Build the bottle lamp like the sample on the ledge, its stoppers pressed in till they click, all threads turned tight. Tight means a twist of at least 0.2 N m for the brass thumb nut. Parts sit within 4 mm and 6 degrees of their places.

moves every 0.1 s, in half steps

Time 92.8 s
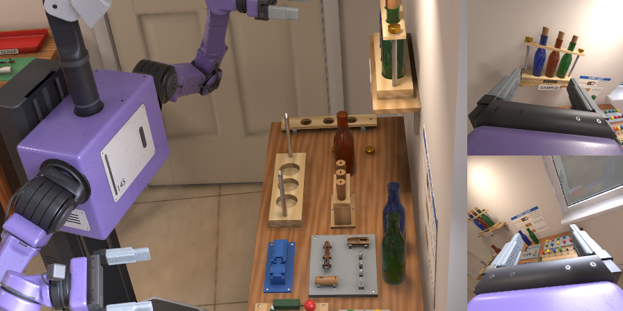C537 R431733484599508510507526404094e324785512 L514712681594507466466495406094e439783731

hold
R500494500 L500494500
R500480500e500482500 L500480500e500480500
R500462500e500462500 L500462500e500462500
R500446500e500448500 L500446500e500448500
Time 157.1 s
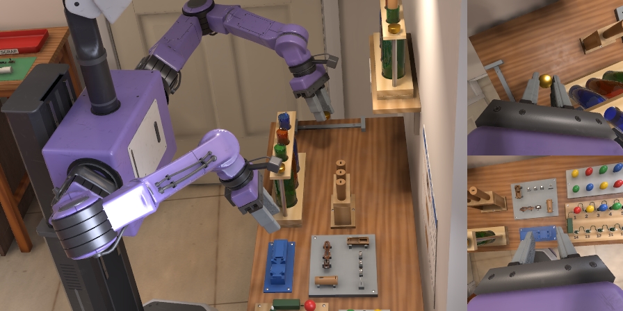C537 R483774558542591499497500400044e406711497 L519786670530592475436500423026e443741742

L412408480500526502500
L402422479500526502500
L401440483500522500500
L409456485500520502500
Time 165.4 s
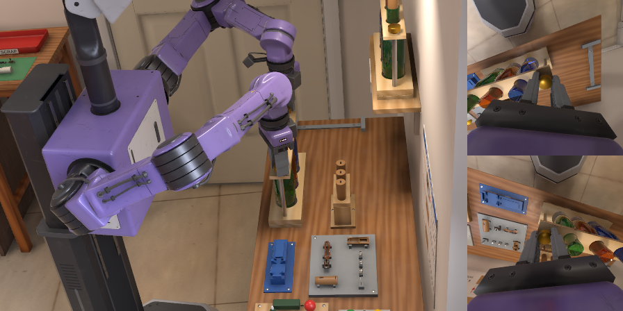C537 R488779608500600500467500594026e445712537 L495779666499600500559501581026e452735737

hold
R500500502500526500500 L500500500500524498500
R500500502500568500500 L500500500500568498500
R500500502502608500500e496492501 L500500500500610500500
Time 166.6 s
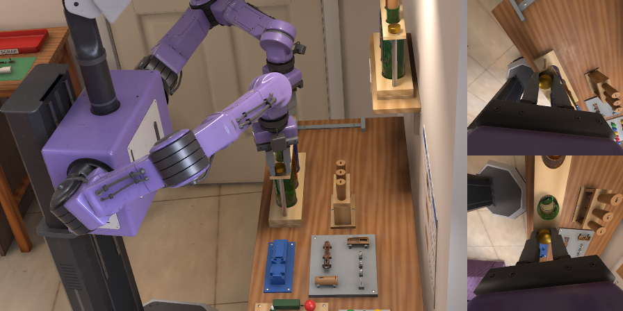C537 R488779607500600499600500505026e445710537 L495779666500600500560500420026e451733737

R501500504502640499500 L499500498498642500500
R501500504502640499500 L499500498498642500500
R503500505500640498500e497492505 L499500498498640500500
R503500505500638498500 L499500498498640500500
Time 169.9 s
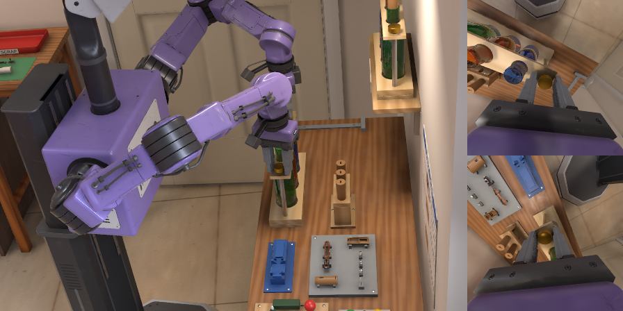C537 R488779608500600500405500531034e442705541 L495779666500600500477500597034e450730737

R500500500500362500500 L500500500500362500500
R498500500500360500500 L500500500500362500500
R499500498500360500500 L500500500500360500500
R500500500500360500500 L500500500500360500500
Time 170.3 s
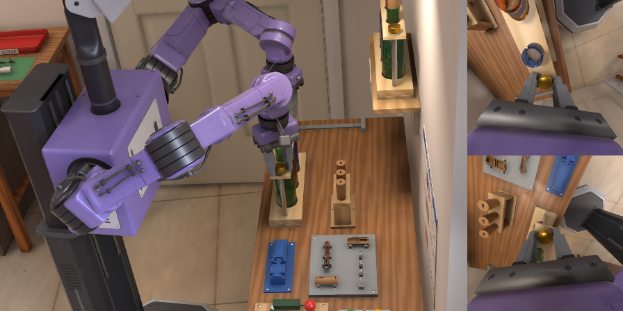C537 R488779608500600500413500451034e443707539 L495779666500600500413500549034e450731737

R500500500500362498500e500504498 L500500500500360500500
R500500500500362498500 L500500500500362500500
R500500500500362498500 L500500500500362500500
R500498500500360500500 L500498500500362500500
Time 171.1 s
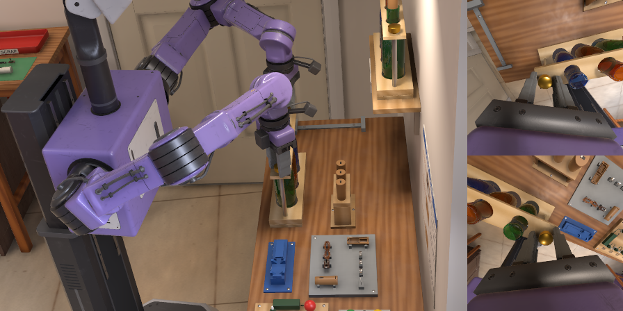C537 R488779608500600500557500418034e444710538 L495779666500600500459500409034e451733737

R500500498500362498500 L500500500500360500500
R500500500500360498500 L500500498500360500500
R498500500500360500500 L500500498500362500500
R498500500498360500500 L500500500502362500500
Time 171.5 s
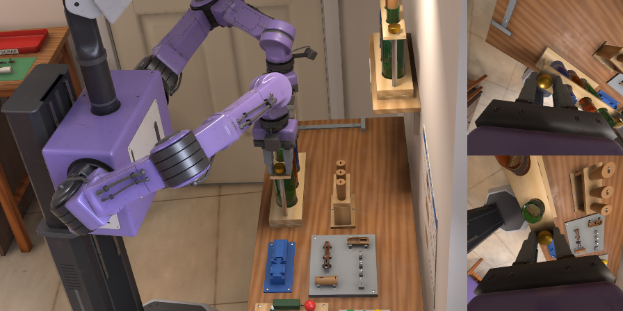C537 R488779608500600500599500486034e445711537 L495779666500600500539500408034e451734737

R500500500498362500500e500498502 L500498500502362500500
R500500500500362500500 L500500500500362500500e500498500
R500500500500362500500 L500500500500362500500
R500500500500360500500 L500500500500360500500
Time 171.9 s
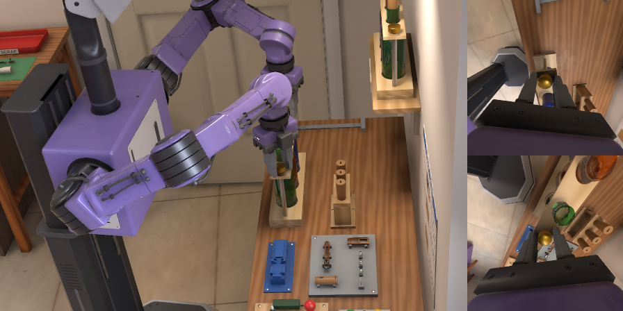C537 R488779608500600500577500563034e445711537 L495779666500600500594500466034e451734737

R500500500500360500500 L498500500500360502500
R500500500500360500500 L500500500500360500500
R500500500500362500500 L500498500500362500500
R500500500500368500500 L500500500500370500500
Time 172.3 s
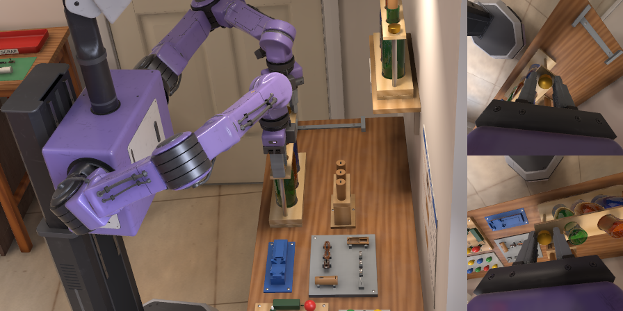C537 R488780608500600500505500600034e445712537 L495779666500600500588500547034e452734737

R500500500500408500500 L500500500500408500500
R500500500500450500500 L500500500500450500500
hold
hold
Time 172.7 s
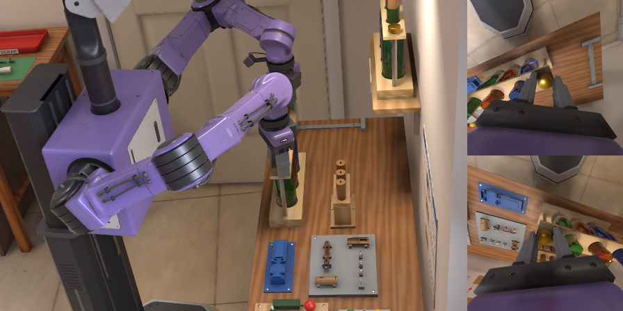C537 R489780608500600500464500593034e446712537 L495779666500600500562500579034e452735737

hold
hold
R498500500500502500467 L500500500500502500466
hold
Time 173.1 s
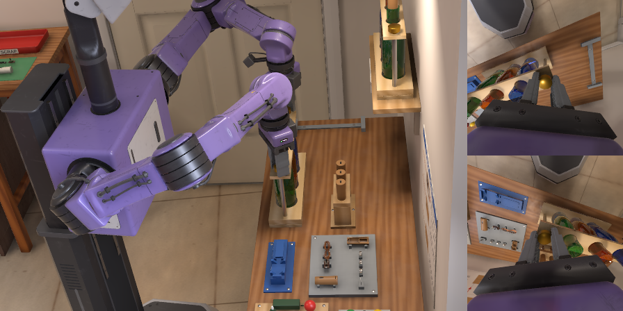C537 R488780608500600500464500593026e446712537 L495779666500600500562500579026e452735737

R500498500
R500498500500500500500
R500498500500524500500 L500500498500524500500
R500498500500568500500 L500500498500568500500
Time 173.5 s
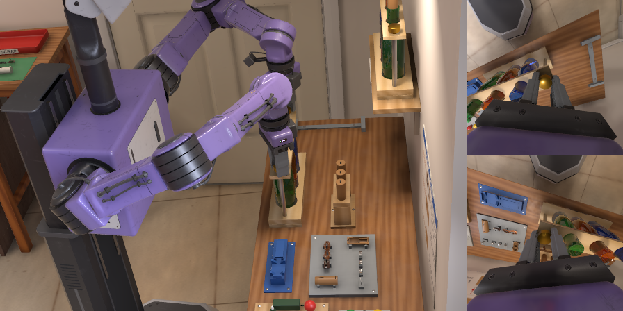C537 R488780608500600500472500596026e446712537 L495779666500600500568500574026e452735737

R500498500500608500500 L500500498500608500500
R500498500500630500500e497494503 L500500498500630500500
R500498502500638500500 L500500498500638500500
R500498502500640500500 L500500498498640500500
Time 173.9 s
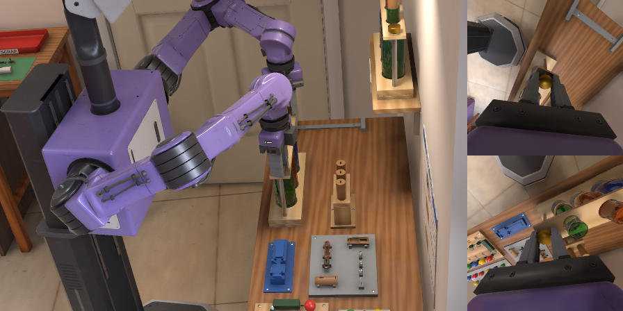C537 R488780608500600500545500589026e445712537 L495779666500600500600500508026e452734737

R500498502500640500500 L500500498498642500500
R499498504500640500500 L499500498498642500500
R499498504500640500500 L499500498500640500500
R501498504500640500500e497492505 L499500498500640500500
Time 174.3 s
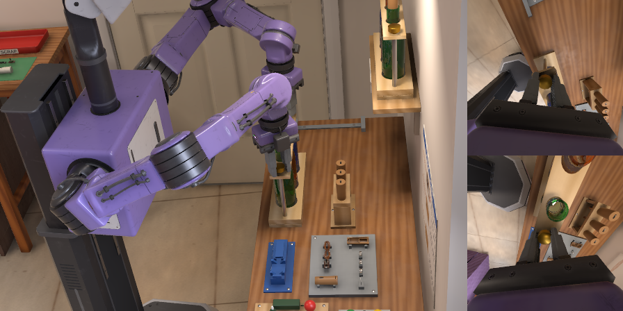C537 R488780607500600500596500527026e445711537 L495779666500600500573500432026e451733737

R501498504502640500500 L499500498498640500500
R501498504502640500500 L499500498498640501500
R501498504502640500500 L499500498498640501500
R501498504500640500500 L499500498500642500500
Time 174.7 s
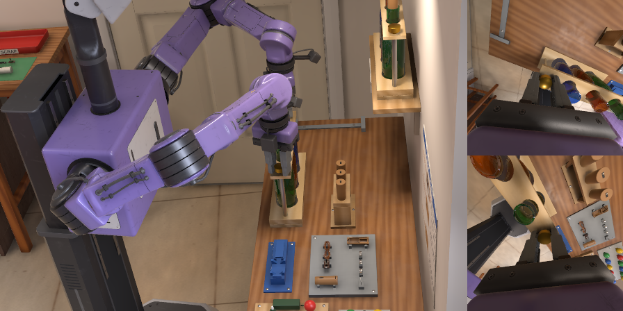C537 R488780607500600500585500447026e444710537 L495779666500600500500500400026e451732737

R501498504500638498500 L499500498498642500500
R501498504500638498500e495490505 L499500498498640500500
R501498504502640499500 L499500498500640500500
R501498504500640498500 L498500500500640500500
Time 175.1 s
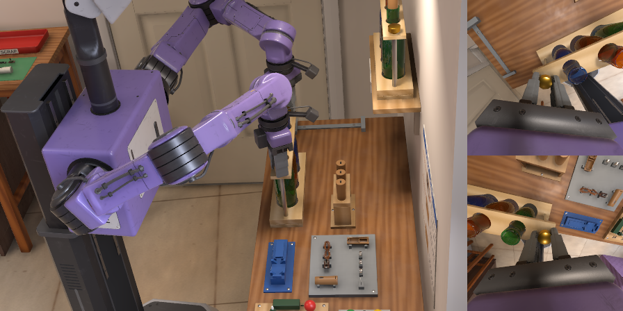C537 R488780608500600500518500402026e444709538 L495779666500600500426500433026e451731737

R501498502500640500500 L498500500500640502500
R501498502500640500500 L498500500500640502500
R501498502500640500500 L498500500500640502500
R500498500500640500500e494488507 L498500500500640502500
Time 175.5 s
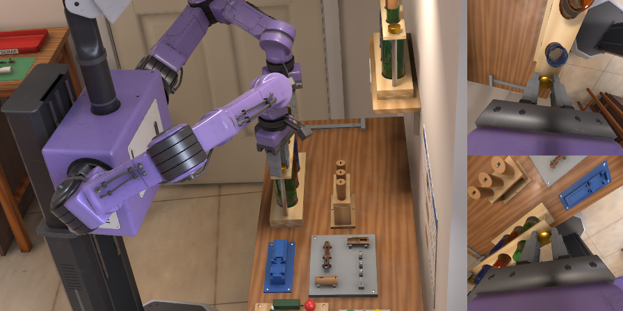C537 R488780608500600500439500420026e444708539 L495779666500600500400500510026e450731737

R500498500500640500500 L498500500500640502500
R500498500500640500500 L498500500500640502500e502504500
R500498500500638500500 L498500500500640502500
R498500500500638500500 L498500500500638500500
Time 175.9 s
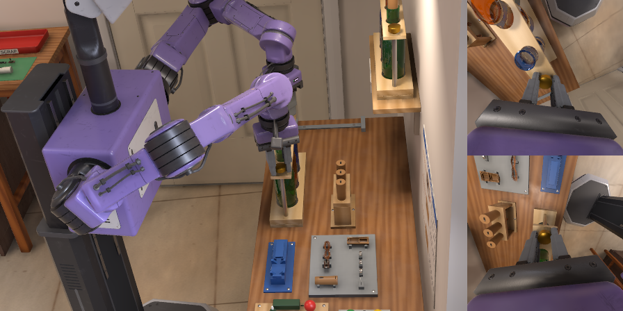C537 R489780608500600500400500491026e443706540 L495779666500600500440500580026e450731737

R498500500500640500500 L498500500500638500500
R498498500500640500500 L498500500500638500500
R498500500500614500500 L500500500500614500500
R498500500500570500500 L500500500500570500500
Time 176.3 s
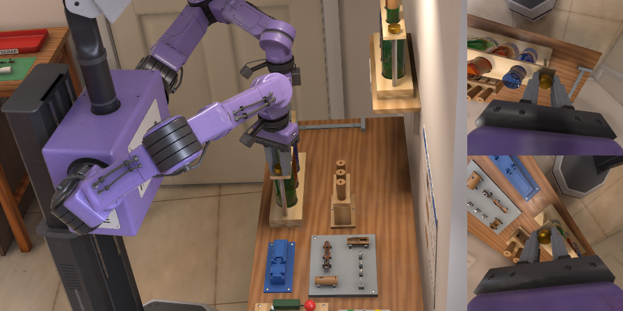C537 R489780608500600500421500562026e442705541 L495779666500600500511500599026e450730737

L500500500500532500500
hold
L500500500500502500500
hold
R498498500500500500510 L500500500500498500510
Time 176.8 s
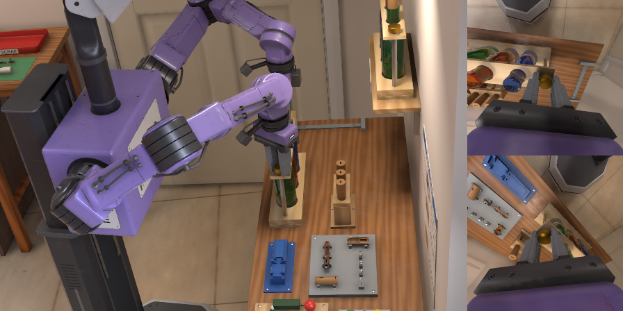C537 R489780608500600500426500567026e442705541 L495779666500600500519500598026e450730737

R498498500500500500508 L500500500500500500508
hold
L500500500500500500500
R500500500500492500500 L500500500500492500500
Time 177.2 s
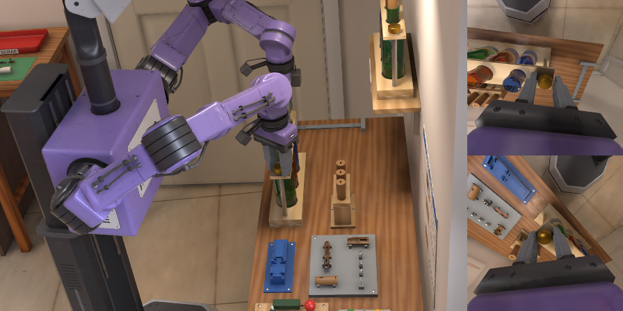C537 R488780608500600500426500567034e442705541 L495779666500600500519500598034e450730737

R500500500500454500500 L500500500500454500500
R500500500500410500500e500502498 L498498500500410500500
R500500500500378500500 L499498498500378500500
R500500500500366500500 L500500498500364500500
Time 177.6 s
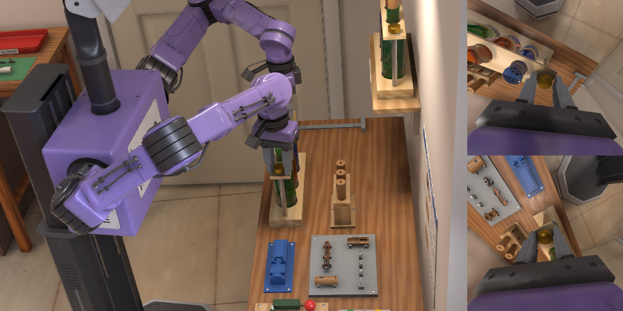C537 R488780608500600500405500531034e442705541 L495779666500600500477500597034e450730737

R500500500500362500500 L500500500500362500500
R500500500500360500500 L500500500500360500500
R500500500500360498500 L500500500500362500500
R500500500500360498500 L500500500500362500500
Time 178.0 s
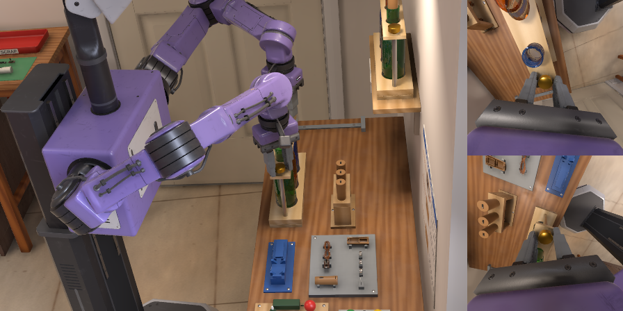C537 R488780608500600500413500451034e443707539 L495779666500600500413500549034e451731737

R500500500500362500500 L500500500500362500500
R500500500500362500500 L500500500500360500500
R500500498500362500500 L500500500500360500500
R500500498500360500500 L500500500500360500500
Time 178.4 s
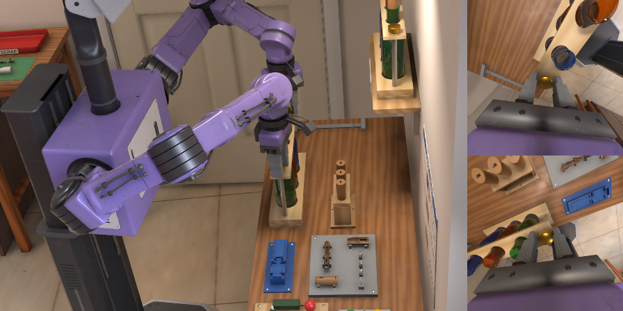C537 R488780608500600500477500403034e444709538 L495779666500600500405500469034e451732737

R500500500500360500500 L498500500500362500500
R500500500500360498500 L498498500500362500500
R500500500500360498500e500500500 L498500500500362500500
R498500500500360500500 L500500500500360500500
